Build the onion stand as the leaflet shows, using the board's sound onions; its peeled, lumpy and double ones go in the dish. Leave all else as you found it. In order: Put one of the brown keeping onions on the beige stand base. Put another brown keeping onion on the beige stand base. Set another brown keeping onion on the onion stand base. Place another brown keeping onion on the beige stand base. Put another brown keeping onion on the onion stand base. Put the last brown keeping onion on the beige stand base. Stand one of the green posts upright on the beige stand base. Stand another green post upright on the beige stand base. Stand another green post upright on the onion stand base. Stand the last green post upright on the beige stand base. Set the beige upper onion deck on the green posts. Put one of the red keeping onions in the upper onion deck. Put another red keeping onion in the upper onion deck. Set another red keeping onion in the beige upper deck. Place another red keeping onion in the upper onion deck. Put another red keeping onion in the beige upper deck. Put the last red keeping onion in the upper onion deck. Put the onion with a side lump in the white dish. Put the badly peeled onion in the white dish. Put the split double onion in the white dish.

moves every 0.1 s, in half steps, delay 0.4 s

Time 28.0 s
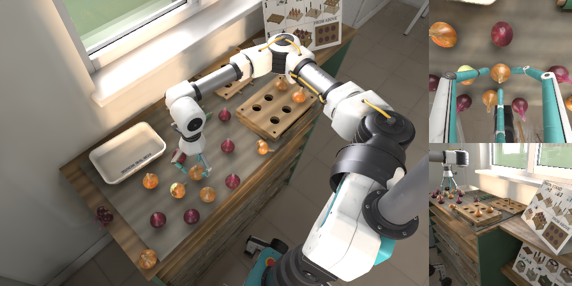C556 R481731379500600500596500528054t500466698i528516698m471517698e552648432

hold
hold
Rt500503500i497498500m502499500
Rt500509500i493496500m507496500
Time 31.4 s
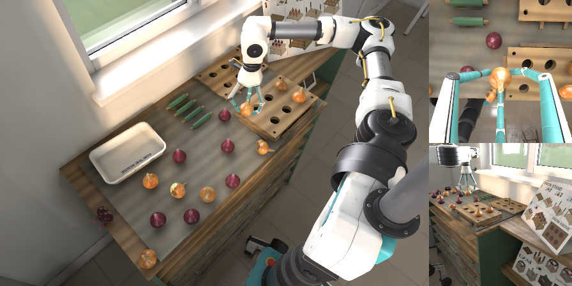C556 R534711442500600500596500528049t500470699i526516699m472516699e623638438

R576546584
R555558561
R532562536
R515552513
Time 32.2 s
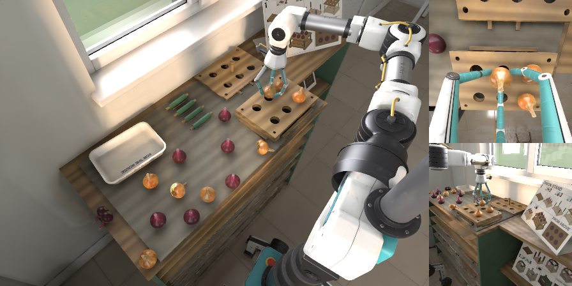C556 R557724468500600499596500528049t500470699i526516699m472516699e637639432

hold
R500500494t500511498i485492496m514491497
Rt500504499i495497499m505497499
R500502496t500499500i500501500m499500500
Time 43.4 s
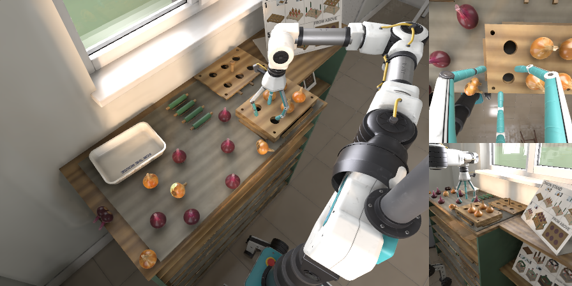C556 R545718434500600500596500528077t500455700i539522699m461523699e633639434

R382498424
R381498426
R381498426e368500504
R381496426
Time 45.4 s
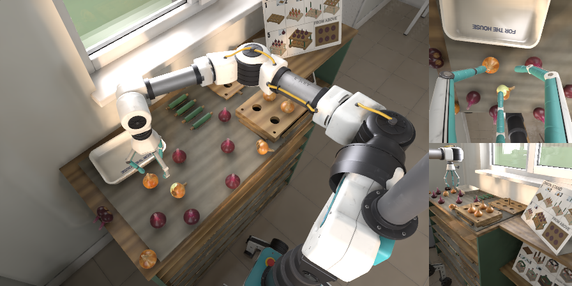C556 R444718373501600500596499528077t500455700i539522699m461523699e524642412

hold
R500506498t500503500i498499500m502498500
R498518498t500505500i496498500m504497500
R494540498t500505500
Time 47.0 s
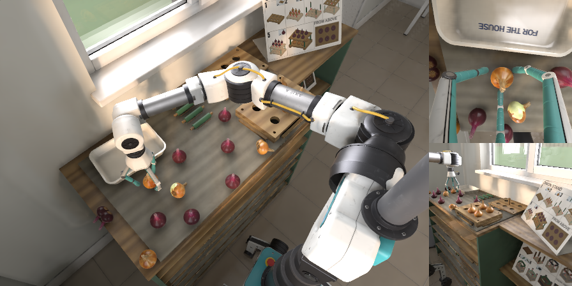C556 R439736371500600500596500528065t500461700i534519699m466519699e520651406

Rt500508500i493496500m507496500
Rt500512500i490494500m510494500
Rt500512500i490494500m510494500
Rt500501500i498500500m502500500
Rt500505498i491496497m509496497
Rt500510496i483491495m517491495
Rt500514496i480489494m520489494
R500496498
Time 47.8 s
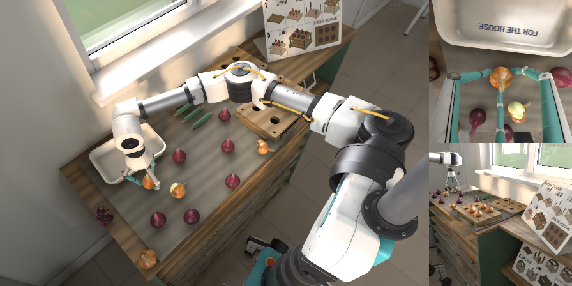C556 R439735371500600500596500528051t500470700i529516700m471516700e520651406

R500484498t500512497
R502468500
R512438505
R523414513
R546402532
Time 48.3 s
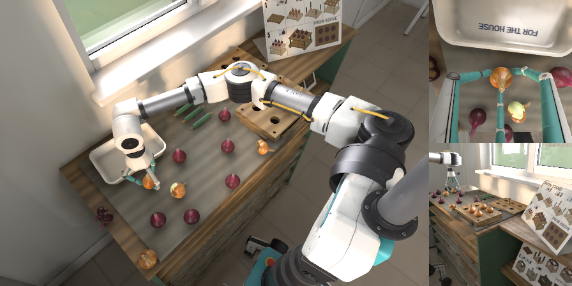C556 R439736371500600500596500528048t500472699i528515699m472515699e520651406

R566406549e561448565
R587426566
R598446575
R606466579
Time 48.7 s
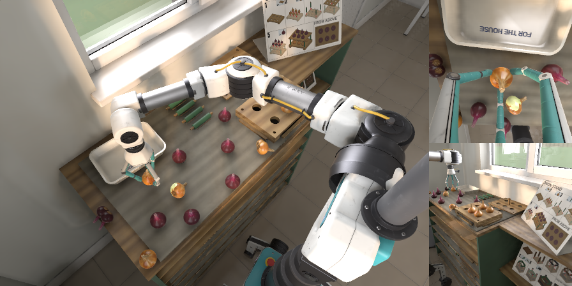C556 R441725373500600500596500528048t500472699i528515699m472515699e523644411

R608478581
R608488581
R608494581
R608496581
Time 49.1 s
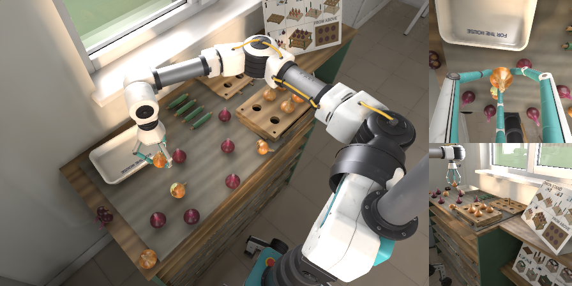C556 R456713384499600500596501528048t500472699i528515699m472515699e539638425

R608498581
R608496581
R608498581
R608496583i480490494m520490494e627494520
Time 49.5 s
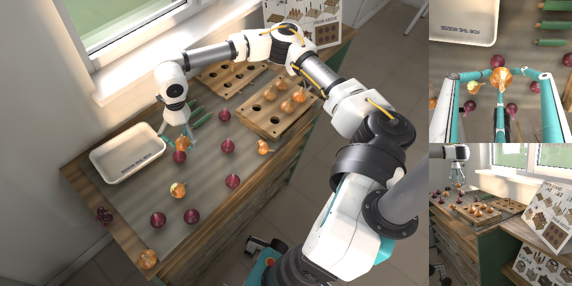C556 R477711401499600500596501528048t500472699i528515699m472515699e559638436

R610498583
R608496583
R608498581
R608500581
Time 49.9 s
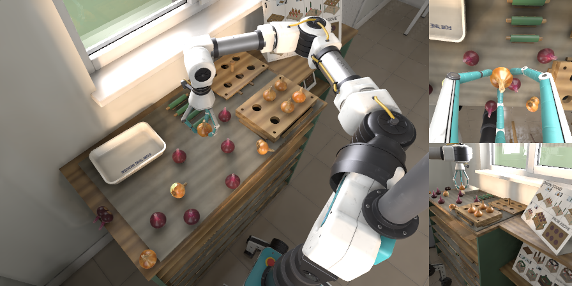C556 R493711414499600500596501528048t500472699i528515699m472515699e581638441

R608502581
R608508581
R606514579
R602532577
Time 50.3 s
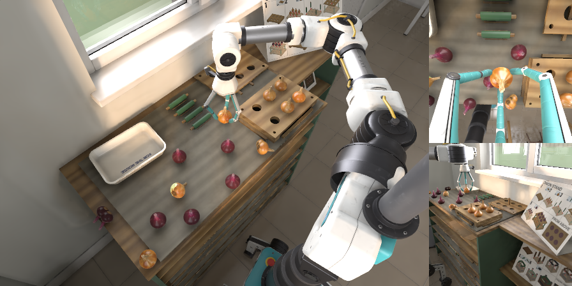C556 R512711430499600500596501528048t500472699i527516699m472515699e603638442

R595546571
R571560554
R544564532
R519554511
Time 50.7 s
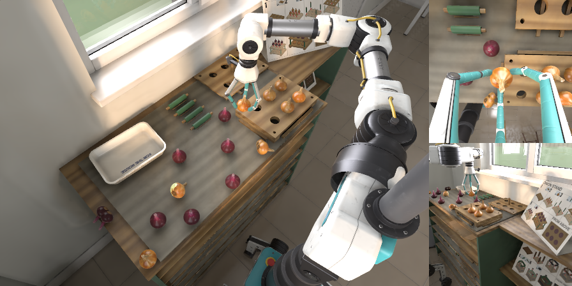C556 R531714444500600500596501528048t500472699i527516699m472515699e622638438

R506536502
R502518498
hold
Rm521491494
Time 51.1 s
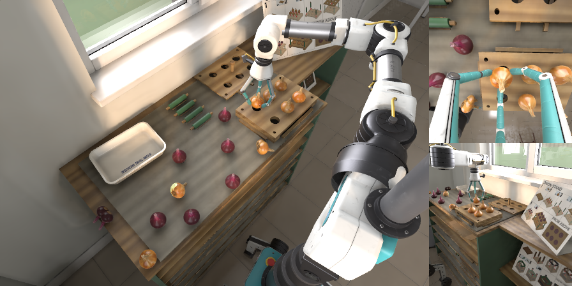C556 R542724454500600500596500528048t500472699i527516699m472516699e629640436

hold
hold
R500502498t500506499i490495498m511496498
R500504498t500499500i499500500m500500501
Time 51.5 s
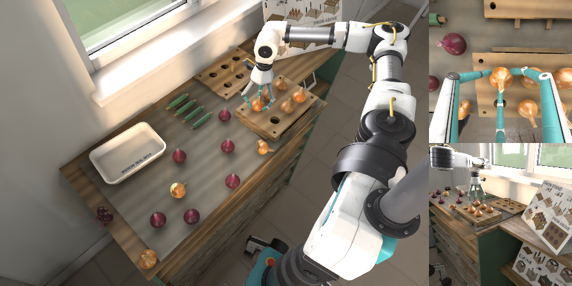C556 R543728454500600500596500528048t500471699i527515699m472515699e629640435

Ri501500500m499500500
Rt500499500i501501500m499501500
Rt500499500i502501500m499501499
R502496496t500498500i502502500m498502500
R500484496t500490500i507504500m493504500
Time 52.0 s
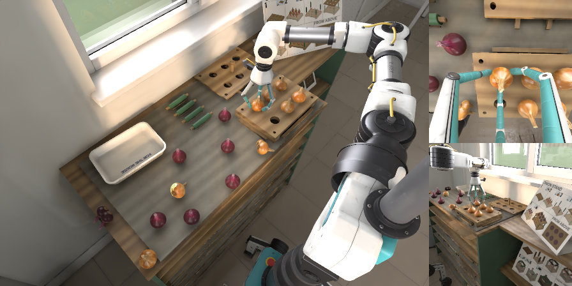C556 R542728454500600500596500528051t500470699i528516699m471515700e629640436

R498468494t500485500i509506500m491506500
R494440490t500489500
R487418479
R474404457e490482506
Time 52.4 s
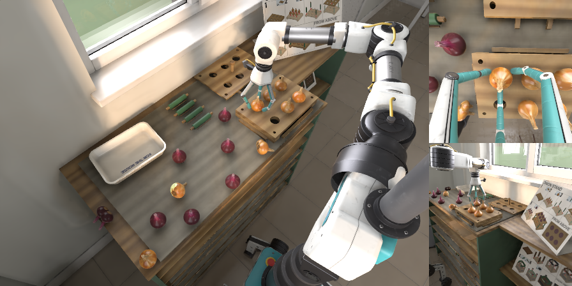C556 R543728454500600500596500528056t500467699i530517699m469517699e629640436

R459406434t500500501e473480511
R444422413
R435442399
R429462390
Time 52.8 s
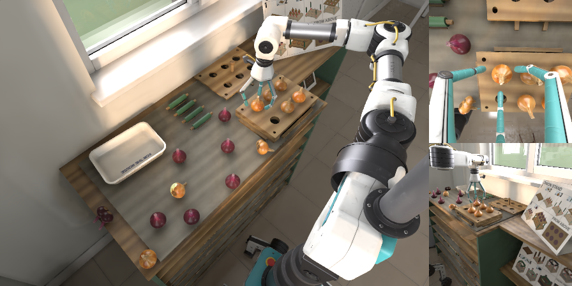C556 R541718452500600500596500528077t500455699i539523699m461522699e629639436

R427474386
R427484386e413494518
R427492386e407494516
R428496384e401492511
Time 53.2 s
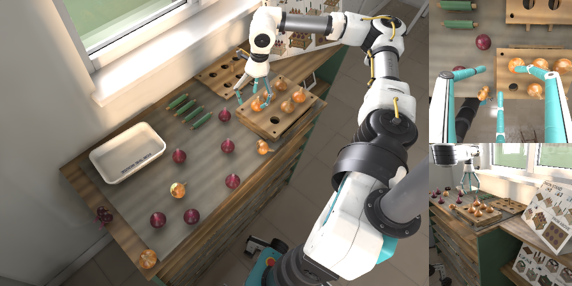C556 R532706438500600500596500528077t500454700i539523699m461522699e619636439

R428498384
R428496384
R428498384
R427498386e386496490
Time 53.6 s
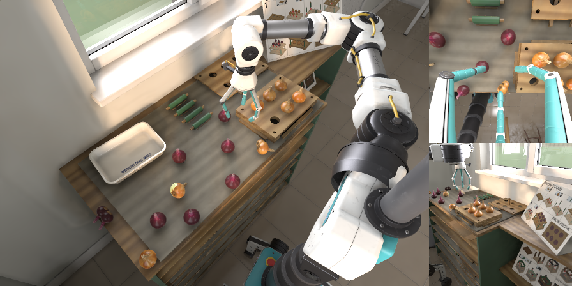C556 R518704416500600500596500528077t500454700i539523699m461522699e602635442

R427498386
R427498386
R428496384
R428498384
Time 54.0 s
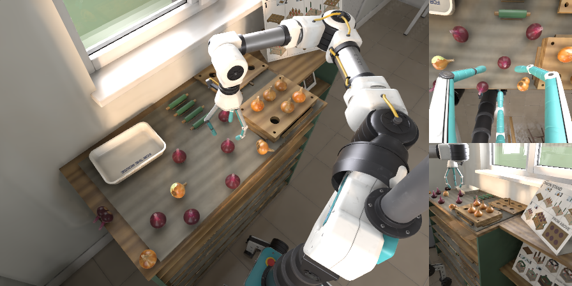C556 R506703398500600500596500528077t500454700i539523699m461522699e580635441

R430498384
R430498384
R427498386e393496439
R427498386e395494431
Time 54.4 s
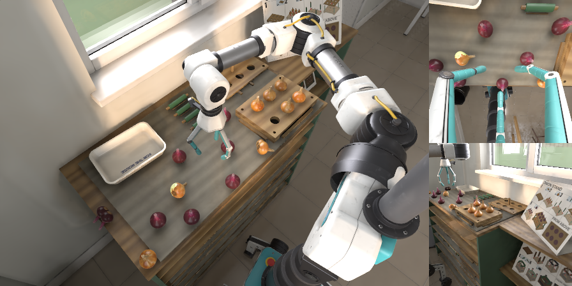C556 R494703379500600500596500528077t500454700i539523699m461522699e557634435

R427498386
R428498384
R427498386
R427498386
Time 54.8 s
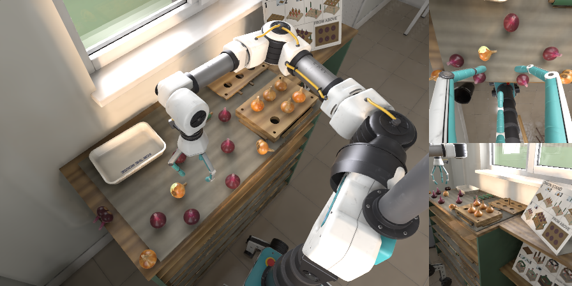C556 R481703359500600500596500528077t500454700i539523699m461522699e537633424

R429500386
R429506386
R429514386
R429528390
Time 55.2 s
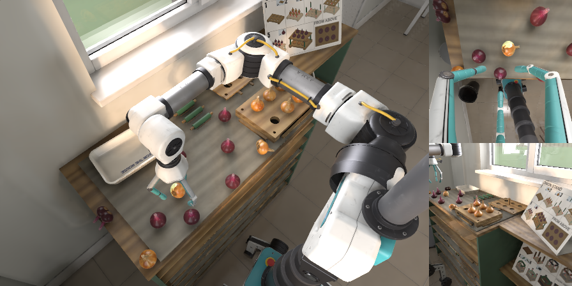C556 R468703340501600500596499528077t500454700i539523699m461522699e520633408

R433540395
R446558411
R459570432
R476566461
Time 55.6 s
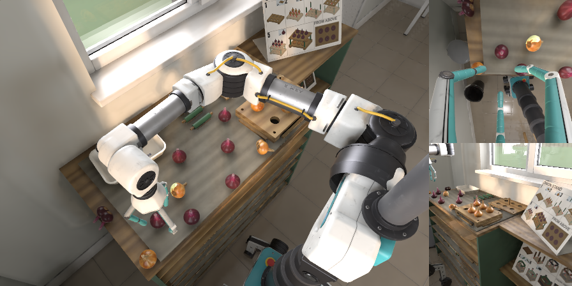C556 R456705320501600500596499528077t500454700i539523699m461522699e507634388

R487548479
R496526494
hold
hold
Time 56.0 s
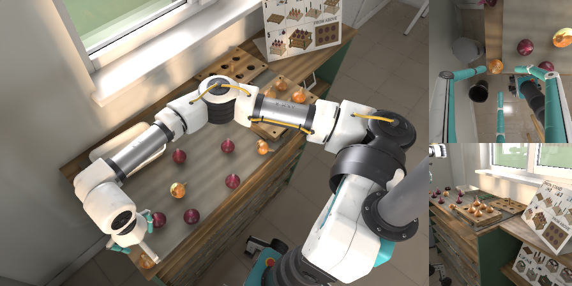C556 R447715306501600500596499528077t500454700i539523699m461522699e502640374

hold
R502508498t500503500i498499501m502499501
R500518500t500505500i496497501m504498501
R500540500m504498500
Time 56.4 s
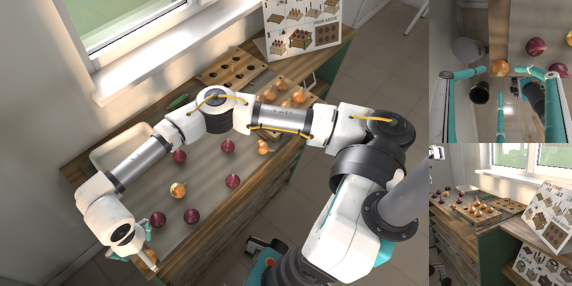C556 R445720304500600500596500528077t500454700i539523699m461522699e501642373

R498558502t500503499i497498499m504498499
R498570500t500509498i490495498m510494498
R498570500t500501500i499500500m501500500
R500556498
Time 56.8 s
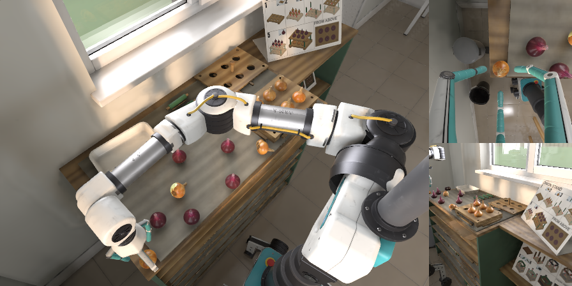C556 R445722304500600500596500528071t500458700i536521700m463521700e501643373

R500538498
R502518498i502501500
Rm499500500
hold
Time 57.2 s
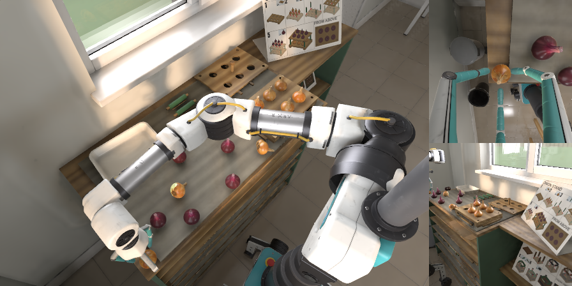C556 R445734305500600500596500528059t500463699i531518699m469518699e502650372

hold
Rt500503500i498498500m502499500
Rt500509500i493496500m507496500
Rt500512500i490494500m510494500
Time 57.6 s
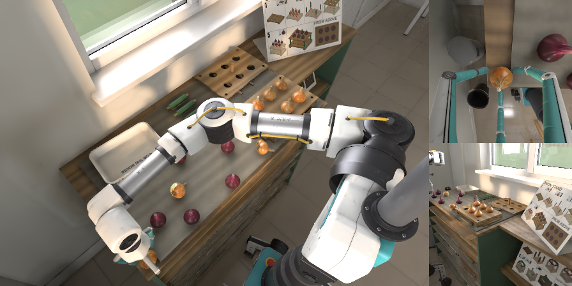C556 R445738305500600500596500528066t500461700i534520700m466520699e502651372

Rt500512500i489494500m510494500
Rt500501500i498499500m502499500
Rt500505498i491495497m509495497
Rt500511496i483490494m517491495
Rt500515496i480488494m520489494
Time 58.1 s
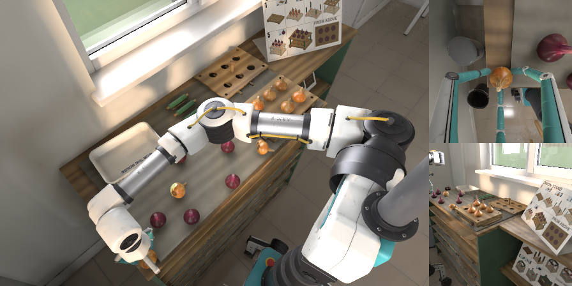C556 R445738305500600500596500528052t500470700i529516700m471516700e502651372

R500496498t500514496i481489494
R500486498
R502470500
R510442506
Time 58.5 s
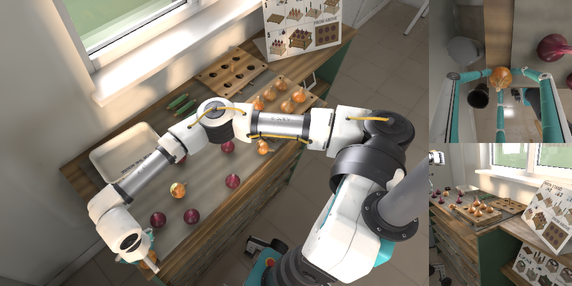C556 R445738305500600500596500528049t500471699i527516699m472516699e502651372

R517418519
R536406538
R553408557
R570424576
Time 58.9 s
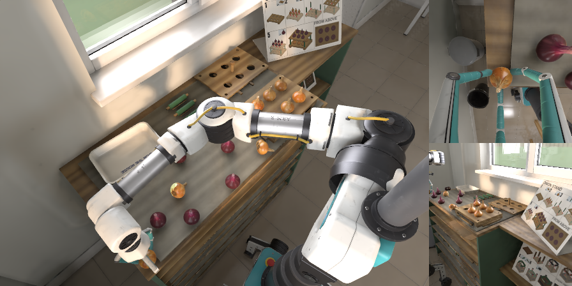C556 R445735305500600500596500528049t500471699i527516699m472516699e502649373

R580442588
R586462594
R587476596
R587488596
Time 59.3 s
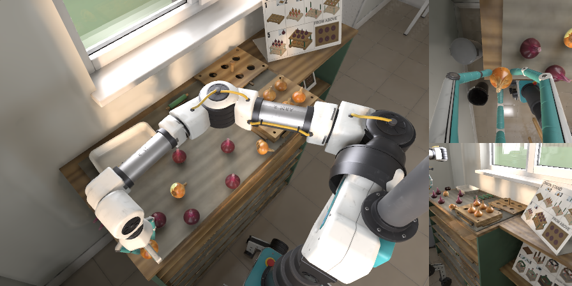C556 R451720312499600500596501528049t500471699i527516699m472516699e506640386

R589494598i482488494m520490494
R589498598
R589498598
R589498596
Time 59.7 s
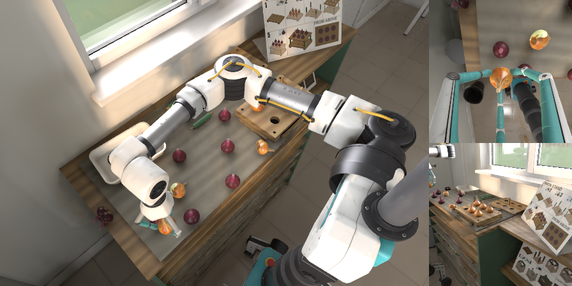C556 R465714329499600500596501528049t500471698i527516699m472516699e517637405

R589498596
R589498596
R587498596
R587498596e629494560
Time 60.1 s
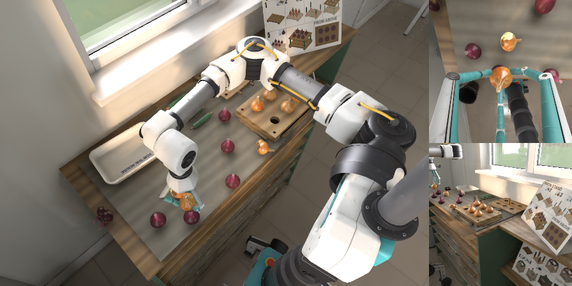C556 R481713346499600500596501528049t500471699i528516699m473516699e534637422

R588498594
R589498596
R589498596
R589498596t500512497i480489494
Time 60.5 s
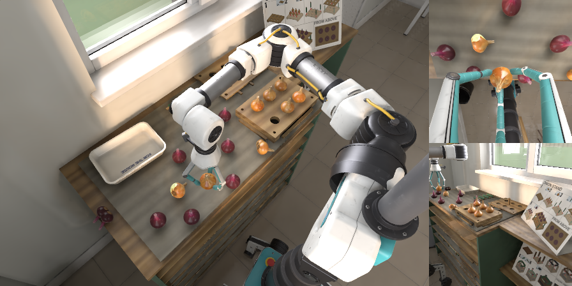C556 R496714364499600500596501528049t500471699i528516699m473516699e555637434

R587496596
R587496596
R587498596e658494494
R589498596
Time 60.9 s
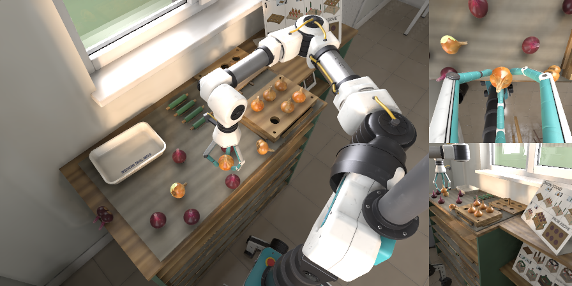C556 R511714382499600500596501528049t500471699i528516699m473516699e581637441

R589498596
R587498596
R587502596
R587506596
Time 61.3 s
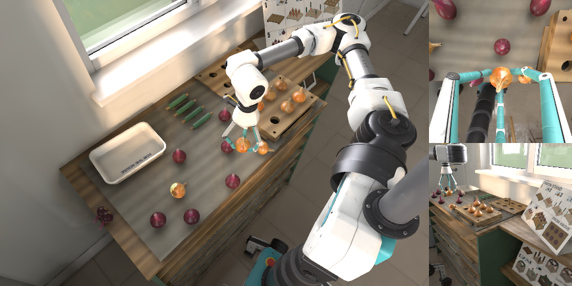C556 R527714399499600500596501528049t500471699i527516699m473516699e608637441

R587512596
R586522592
R578536584
R559548563
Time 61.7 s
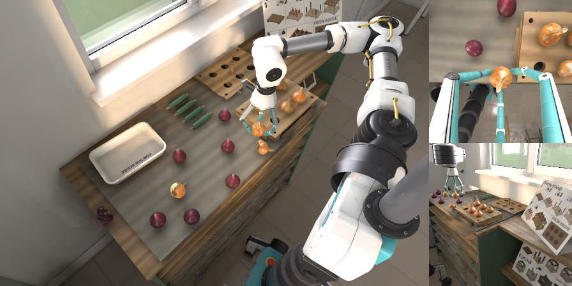C556 R542714417500600499596501528049t500471699i527516699m473516699e631638435

R538554540
R517546519
R506534504
R500518498
